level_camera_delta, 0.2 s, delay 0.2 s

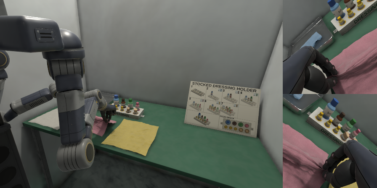R -194 477 785, 2 100 6, 37 -7 93, 0, tips 15 31 124, 22 45 124, 6 45 125, -10 43 56, -22 42 51. L -389 477 860, 3 100 7, -37 7 -93, 0, tips 16 -31 124, 24 -46 124, 6 -48 124, -10 -43 56, -22 -42 51. Base. Camera 541, 1 36 93, 100 -3 0

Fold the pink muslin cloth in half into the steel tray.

R498443502503499498500t501510497i499497498m500496498r501500500l500500500 L496442502503499499499t501492498i498503499m500503498r500500500l500501501 B500500500
